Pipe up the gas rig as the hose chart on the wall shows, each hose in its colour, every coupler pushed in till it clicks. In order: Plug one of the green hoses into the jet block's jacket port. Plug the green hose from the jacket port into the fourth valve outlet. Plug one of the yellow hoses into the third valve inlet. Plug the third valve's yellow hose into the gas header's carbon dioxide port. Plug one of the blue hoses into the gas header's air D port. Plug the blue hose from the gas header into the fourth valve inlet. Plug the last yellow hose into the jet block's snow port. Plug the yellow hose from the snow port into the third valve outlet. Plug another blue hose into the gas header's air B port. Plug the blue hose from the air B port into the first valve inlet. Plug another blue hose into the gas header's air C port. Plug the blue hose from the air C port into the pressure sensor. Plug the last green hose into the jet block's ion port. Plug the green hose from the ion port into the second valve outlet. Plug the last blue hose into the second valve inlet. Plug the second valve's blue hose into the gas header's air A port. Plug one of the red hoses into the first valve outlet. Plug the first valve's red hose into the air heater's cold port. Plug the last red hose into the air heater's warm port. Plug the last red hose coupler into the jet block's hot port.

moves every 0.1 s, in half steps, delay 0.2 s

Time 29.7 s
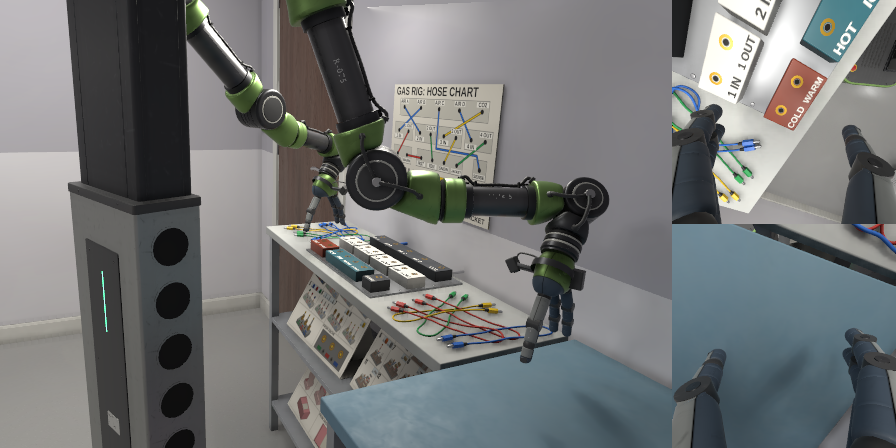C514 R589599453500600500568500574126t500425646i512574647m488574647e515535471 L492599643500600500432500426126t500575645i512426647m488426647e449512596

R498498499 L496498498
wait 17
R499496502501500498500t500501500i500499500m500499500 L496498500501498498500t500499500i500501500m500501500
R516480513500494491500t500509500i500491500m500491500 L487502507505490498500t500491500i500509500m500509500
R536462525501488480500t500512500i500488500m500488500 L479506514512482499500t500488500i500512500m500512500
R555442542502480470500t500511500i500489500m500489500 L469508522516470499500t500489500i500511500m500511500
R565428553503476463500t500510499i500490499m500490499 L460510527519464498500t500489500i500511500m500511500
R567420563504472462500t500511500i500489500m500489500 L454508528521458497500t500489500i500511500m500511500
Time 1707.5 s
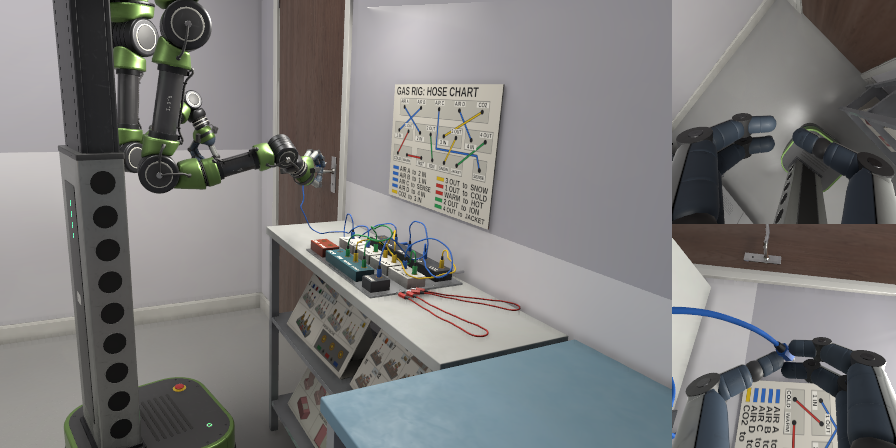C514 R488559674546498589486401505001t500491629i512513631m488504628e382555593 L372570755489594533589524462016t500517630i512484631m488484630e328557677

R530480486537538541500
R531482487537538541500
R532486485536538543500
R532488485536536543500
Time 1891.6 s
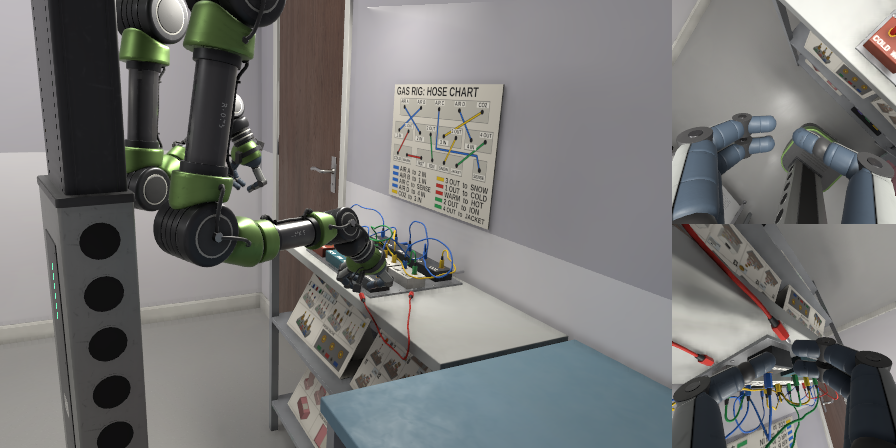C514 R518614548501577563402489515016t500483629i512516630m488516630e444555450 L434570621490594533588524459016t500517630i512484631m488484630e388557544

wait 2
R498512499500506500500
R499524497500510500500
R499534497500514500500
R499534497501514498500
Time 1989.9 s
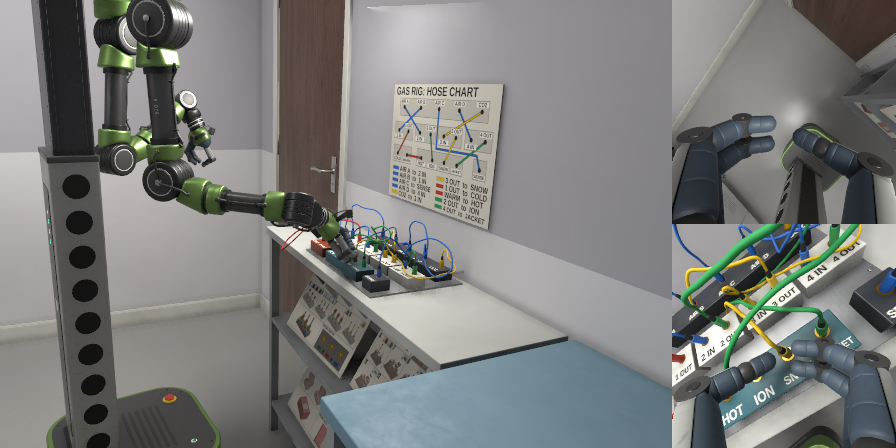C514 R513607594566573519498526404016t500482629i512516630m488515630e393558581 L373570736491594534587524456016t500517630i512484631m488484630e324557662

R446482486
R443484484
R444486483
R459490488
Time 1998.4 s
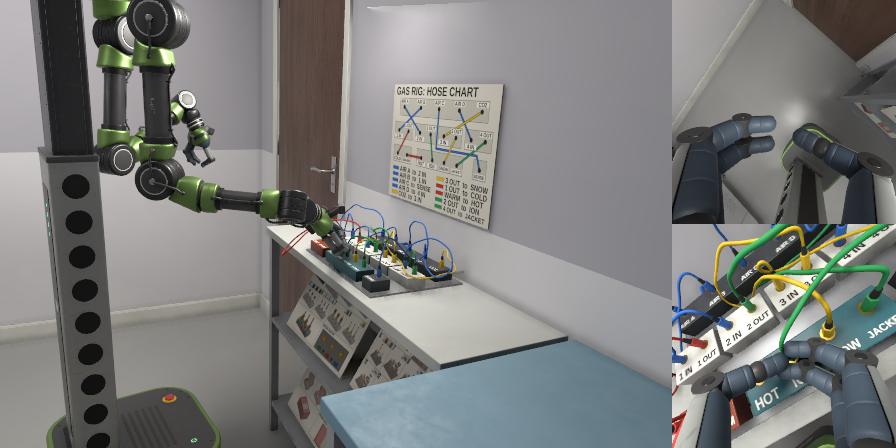C514 R510608606566572519498527404000t500496626i512508630m488499628e388558581 L372570737491594533587524456016t500517630i512484631m488484630e324557661

R495522493
hold
hold
hold
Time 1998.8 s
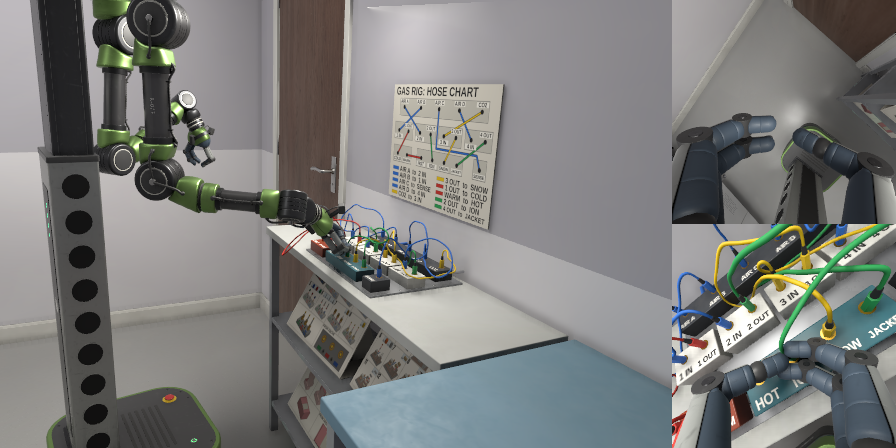C514 R509608606566572519498527404000t500496626i512508630m488499628e388558581 L373570737491594533587524456016t500517630i512484631m488484630e324557661

hold
R496510494t500514490i500488493m500494495
R498500495t500504497i500495497m500503499
R500498496t500492502i500505500m500513502
R498496495t500487503i500508501m500516503
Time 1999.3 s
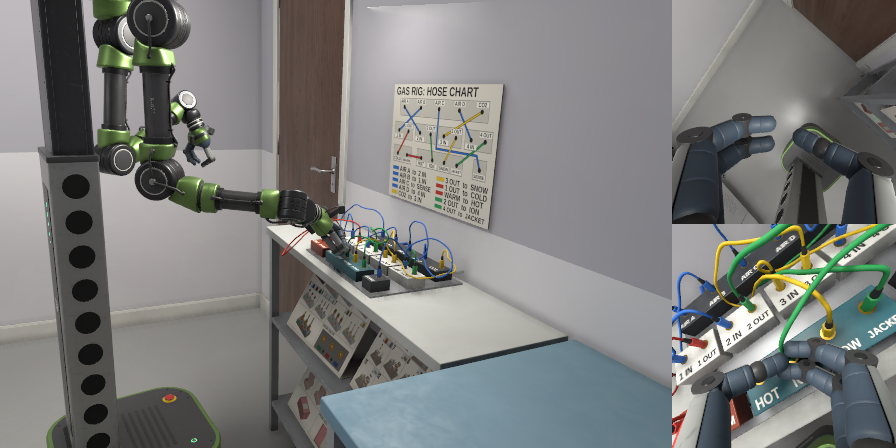C514 R509608606566573519498527404000t500496627i512508630m488499628e388558581 L373570737491594533587524456016t500517630i512484631m488484630e324557661

R492494494t500486503i500509501
R483490494t500488502i500506501
R472488493t500495501i500502500
R463488490t500501500
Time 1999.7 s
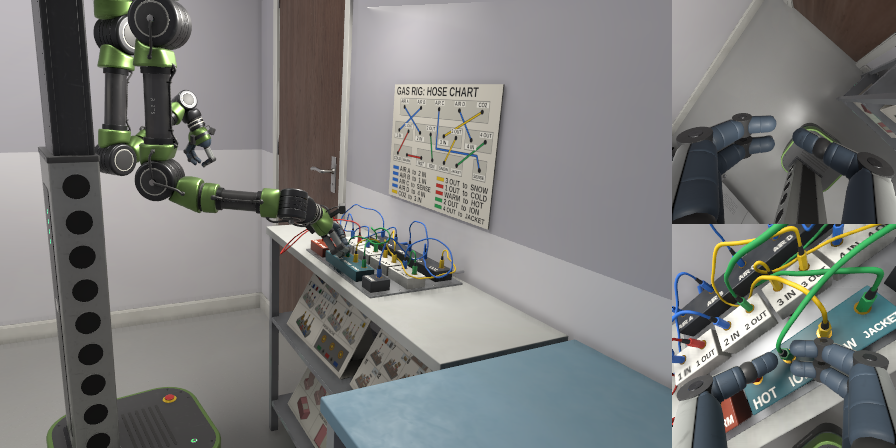C514 R509608605565573519498526404014t500484629i512515630m488514630e387558581 L373570736491594534587524456016t500517630i512484631m488484630e324557662

R453484487
R447484484
R443484484
R445486485
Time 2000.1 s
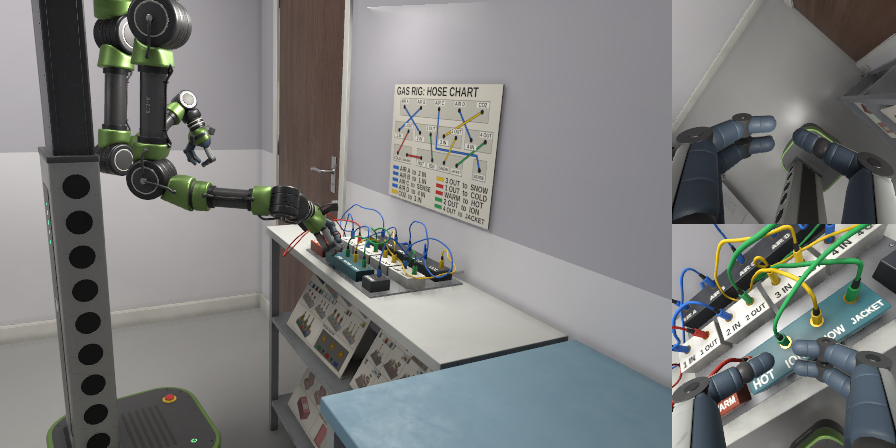C514 R503606604566573518498526404017t500482629i512516630m488516631e382557581 L373570737491594533587524456016t500517630i512484631m488484630e324557662

R459490488
hold
hold
hold
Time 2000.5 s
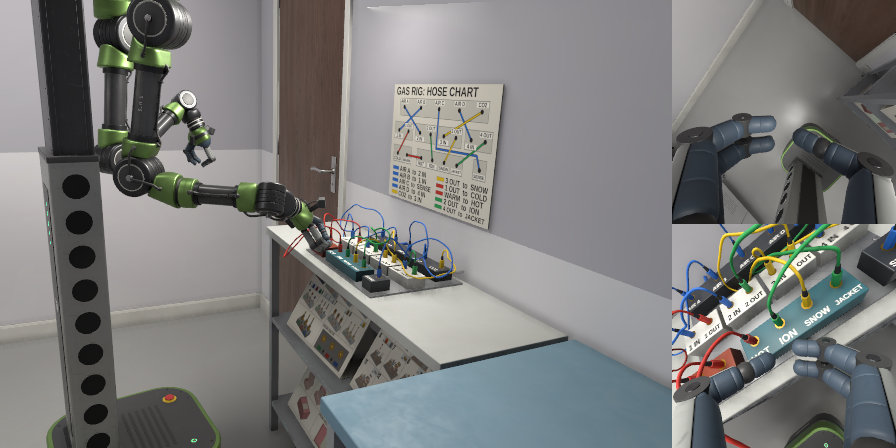C514 R495603602566573519498526404016t500483629i512516630m488516631e374556582 L373570736491594533587524456016t500517630i512484631m488484630e324557662

R498500499
hold
hold
hold
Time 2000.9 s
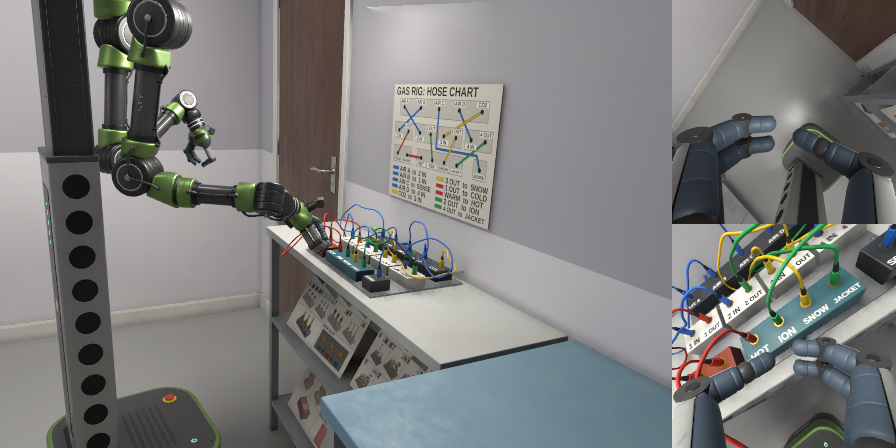C514 R495603602566573518498526404016t500483629i512516630m488516631e373556583 L373570736491594533587524456016t500517630i512484631m488484630e324557662

hold
hold
R498500499
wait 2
R489504490499496488500
R479510480497490476500
R466518469494486459500
R461522462493484447500
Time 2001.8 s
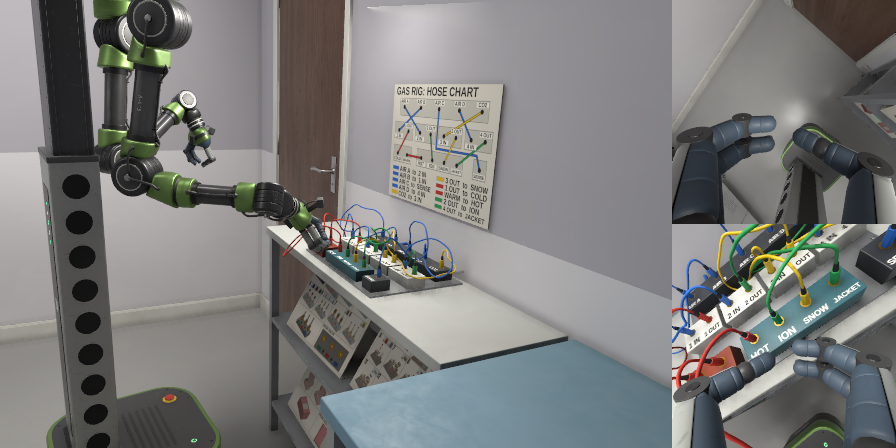C514 R494604602566572519498526404016t500483629i512516630m488516631e372556583 L373570736491594533587524456016t500517630i512484631m488484630e324557662

R463526459491484439500
R467530459490486436500
R475536460486488435500
R484540465486492435500
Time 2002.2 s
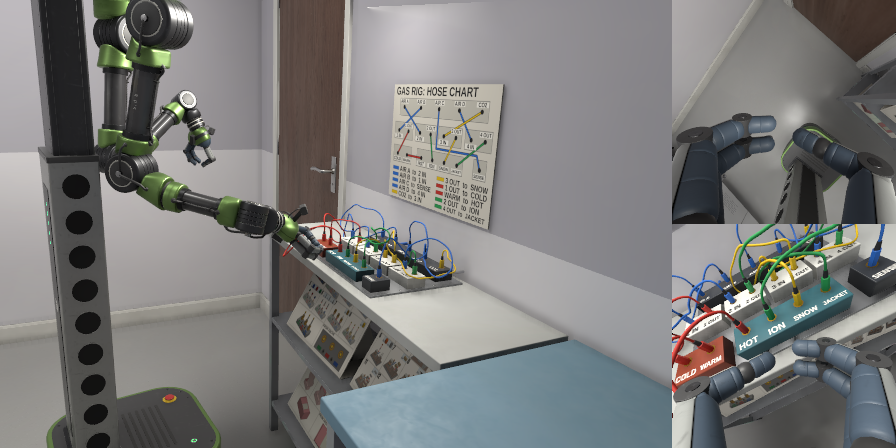C514 R489607595583550524515520403016t500483629i512516630m488516631e367554589 L373570736491594533587524456016t500517630i512484631m488484630e324557662

R493544470486494435500
R500544473487496433500
R504546475486498435500
R506546479486500435500
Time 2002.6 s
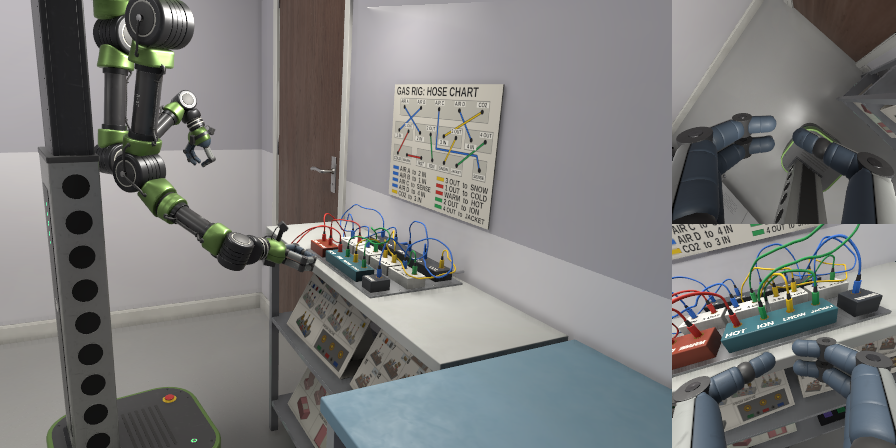C514 R486612591594523526524508403016t500483629i512516630m488516631e372555590 L373570737491594533587524456016t500517630i512484631m488484630e324557662

R508540484488502444500
R508530488491504457500
R504516493493504474500
hold
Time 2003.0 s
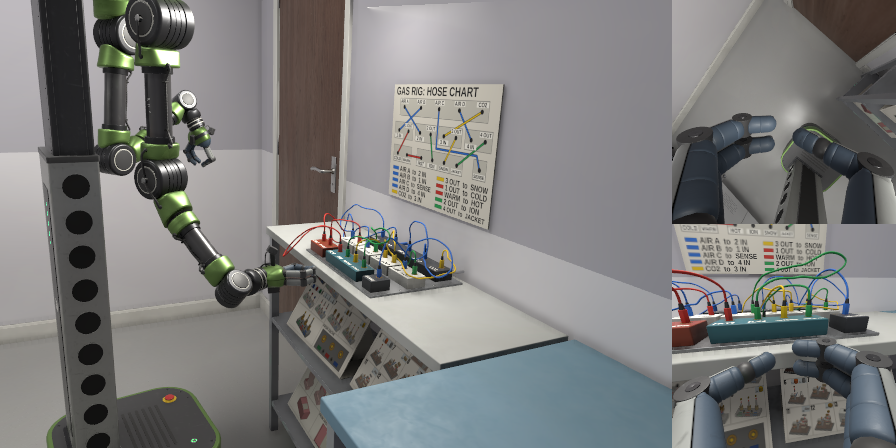C514 R488620587596486526524490404016t500483629i512516630m488516631e394558579 L373570736491594533587524456016t500517630i512484631m488484630e324557662

R497502501
hold
hold
hold
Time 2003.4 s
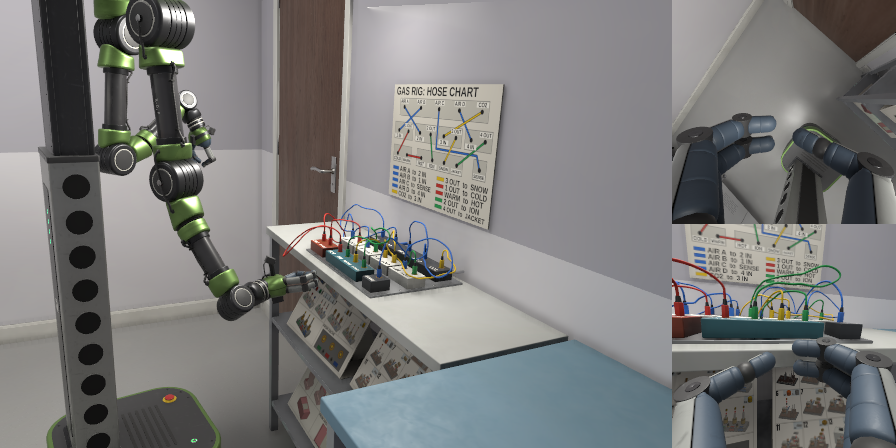C514 R488621586595479524522486403016t500483629i512516630m488516631e399557577 L373570736491594534587524456016t500517630i512484631m488484630e324557662

hold
R488500523
R475500548
R465500569
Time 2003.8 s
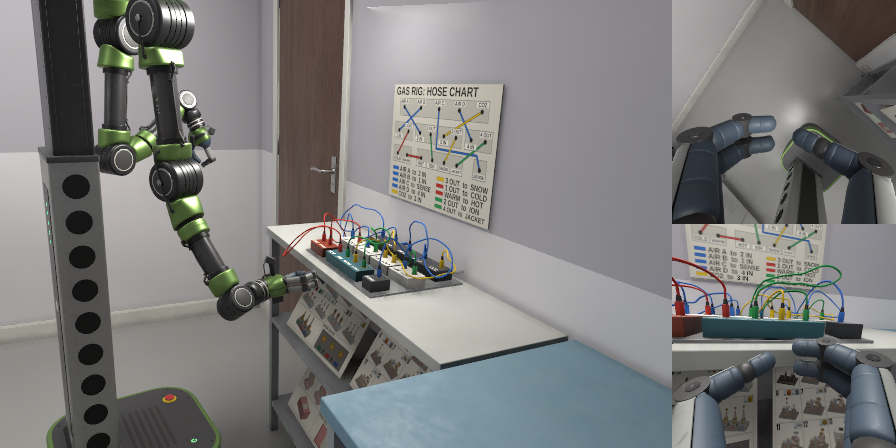C514 R488621586595479525522486403016t500483629i512516630m488516631e399557577 L373570736491594533587524456016t500517630i512484631m488484630e324557662

R461500572
R471500553
R483500529
hold
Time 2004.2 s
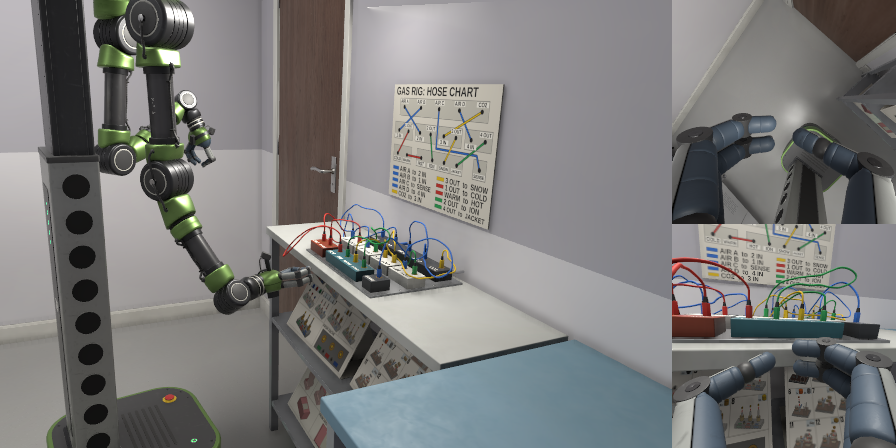C514 R483621598595480524522486403016t500483629i512516630m488516631e390558581 L373570737491594533587524456016t500517630i512484631m488484630e324557661

hold
hold
hold
hold
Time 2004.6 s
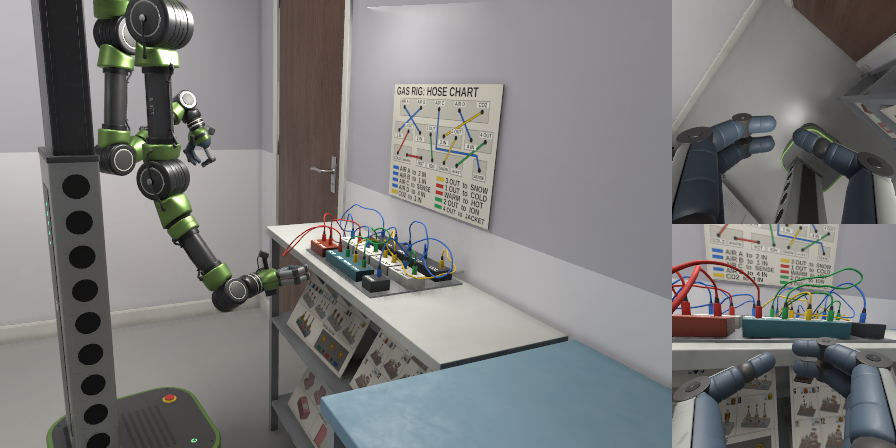C514 R482621599595479524522486403016t500483629i512516630m488516631e389558582 L373570736491594533587524456016t500517630i512484631m488484630e324557662

R505482491503492504500i500499500m500499500
R510464480503486508500
R518442469502480519500
R522426466497478532500
R520422470489478544500
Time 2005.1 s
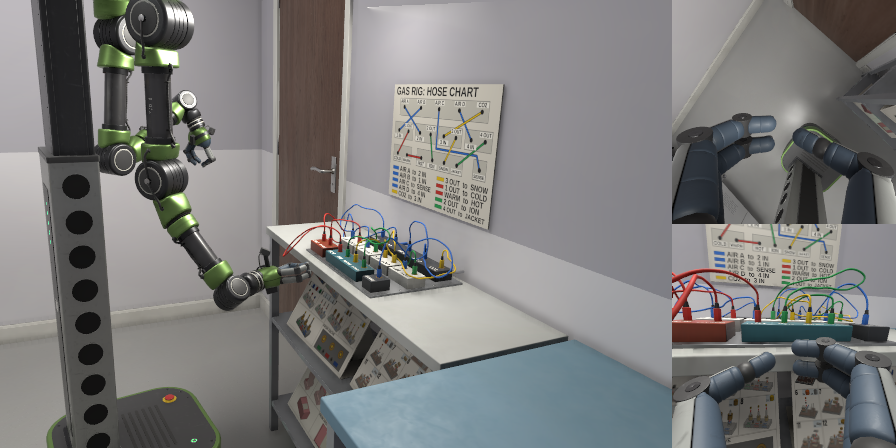C514 R483618598594482529527488404015t500483629i512516630m488515631e388558582 L373570736491594533587524456016t500517630i512484631m488484630e324557662

R519422476482482554500
R515430483475486557500
R515436488473490558500
R514442494471494557500
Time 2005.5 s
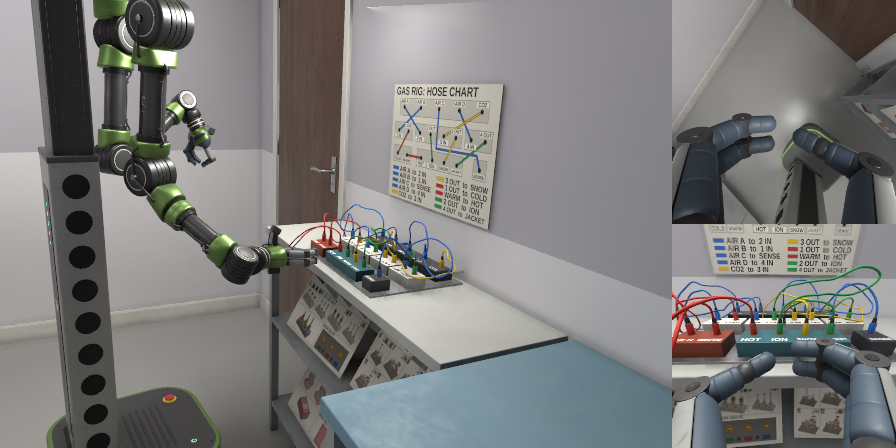C514 R487607593591507541541490409015t500483629i512515630m488515631e379557587 L373570736491594534587524456016t500517630i512484631m488484630e324557662

R515444497471496557500
R515444501473500558500
R516442504474504559500
R517442511479512559500
